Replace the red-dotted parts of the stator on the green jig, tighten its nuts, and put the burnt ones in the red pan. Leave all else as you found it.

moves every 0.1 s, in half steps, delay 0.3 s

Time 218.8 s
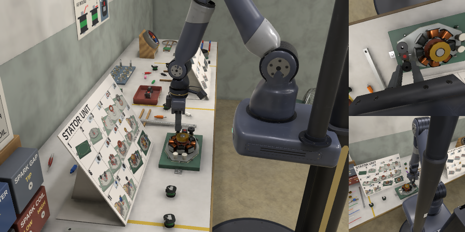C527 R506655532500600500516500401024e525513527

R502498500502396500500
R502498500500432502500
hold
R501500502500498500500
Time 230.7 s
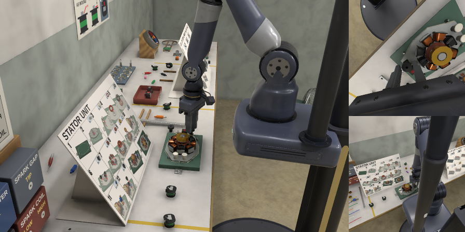C527 R518655530500600500424500435031e526512528

R502500500500620502500
R502500500500620500500
R502498500500620500500
R500498500500620500500
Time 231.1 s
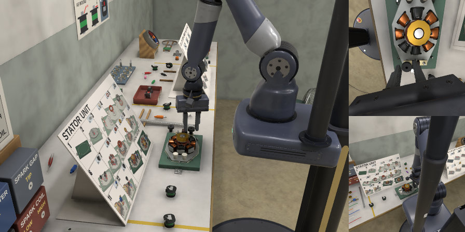C527 R518656530500600500402500519031e526512528

R500498500500620500500
R502500500500618500500
R502500500500608500500
R502500500500566500500
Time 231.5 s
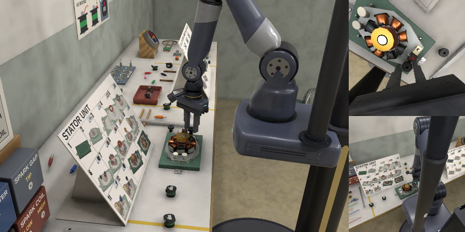C527 R518655530500600500455500589031e526512528

R500500500500524500500
hold
hold
R502498500500450500490
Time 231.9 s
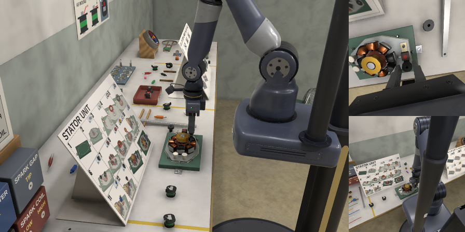C527 R518655530500600500505500600031e526512528

R502498500500400500500
R502498500500382500500
R502500500500384500500
R502500500500384502500
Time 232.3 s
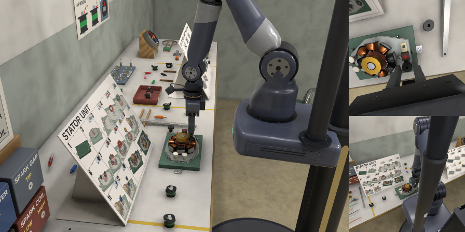C527 R518655530500600500479500598025e526512528

R502500500500380502500
R502500500500380500500
R502500500502380500500
R502500500500382500500
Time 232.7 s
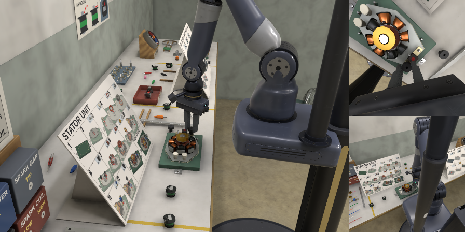C527 R518655530500600500412500547024e526512528

R502500500500380500500
R502500500500382500500
R500500500500380500500
R500500500500384500500
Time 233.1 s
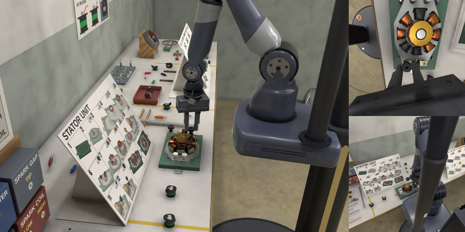C527 R518655530500600500413500450024e526512528

R500500500500382500500
R500500500500382500500
R500500500500382500500
R500500500500382502500
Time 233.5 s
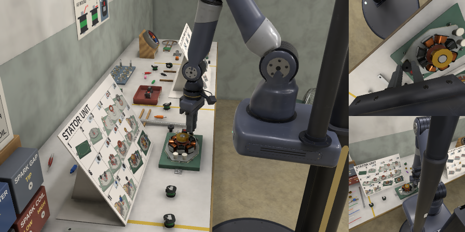C527 R518655530500600500485500401024e526512528

R500500500500380502500
R500500500500382500500
R500500500502382500500
R500500498500382500500
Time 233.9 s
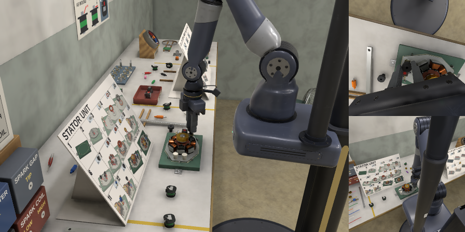C527 R518655530500600500568500427024e526512528

R500500498500382502500
R500500498500382502500
R502500499500384500500
R502500499500384500500
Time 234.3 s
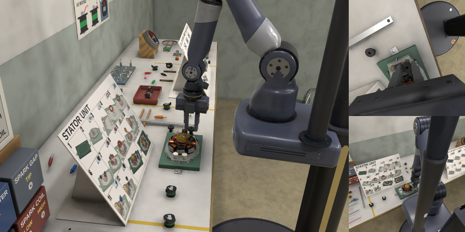C527 R518655530500600500600500497024e526512528

R502500499500398500514
R502500499500480500506
R502500500500570500500
R502498500500612500500
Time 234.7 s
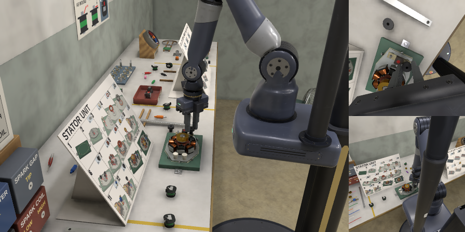C527 R518655530500600500567500574025e526512528

R500498500500618500500
R500500500500620500500
R500500500500616500500
R502500500500618500500
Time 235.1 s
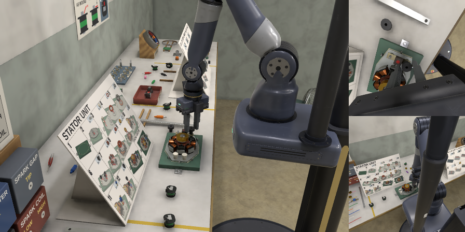C527 R518655530500600500594500534030e526512528

R502498500500618500500
R502498500500618500500
R502500500500620500500
R500500500500620500500
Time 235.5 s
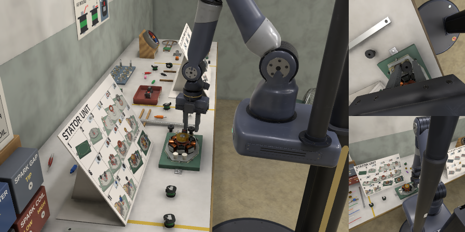C527 R518655530500600500586500448030e526512528

R500500500500620500500
R502500500500616502500
R502500500500616502500
R502498500498620500500
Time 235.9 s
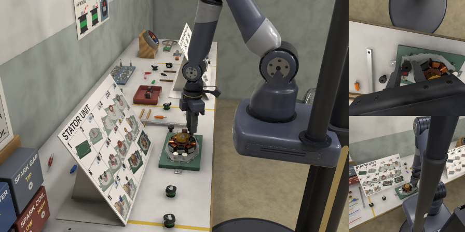C527 R518655530500600500512500401030e526512528

R500498500498618500500
R500500502500618500500
R502500500500616500500
R502500500500618500500
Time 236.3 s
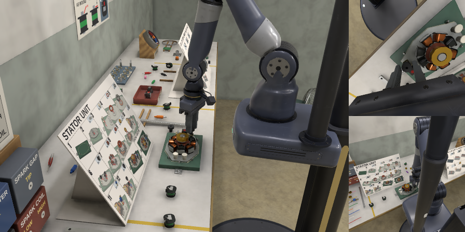C527 R518655530500600500423500436030e526512528

R502498500500616500500
R500498500500620500500
R500500500500618500500
R500500500500620500500
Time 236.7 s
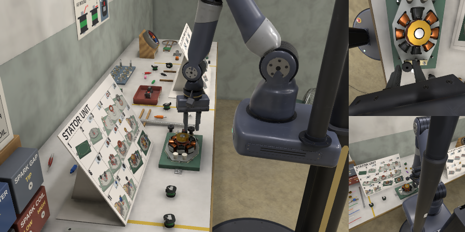C527 R518655530500600500400500509030e526512528

R502500500500620500500
R502498500500618500500
R502500500500610500500
R502500500500570502500
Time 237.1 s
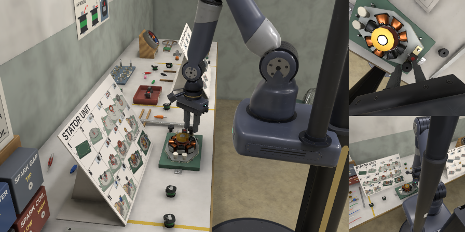C527 R518655530500600500454500589030e526512528

R500500500500526502500
hold
hold
R502498500500450498490
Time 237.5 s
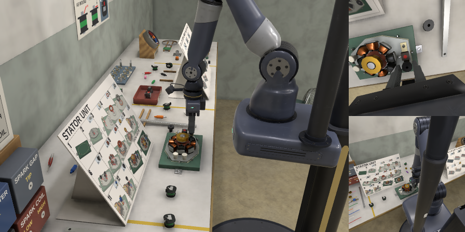C527 R518655530500600500506500600030e526512528

R502498500500400498500
R502500500500380500500
R502500500500382502500
R502500500500380500500
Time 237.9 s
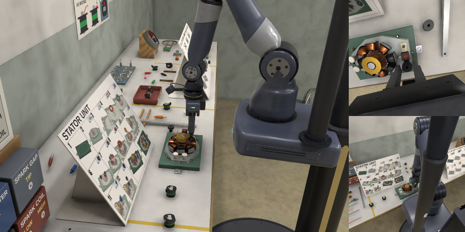C527 R518655530501600500469500595025e526512528

R502500500500382500500
R502500500500380500500
R502500500500382500500
R502500500500384500500
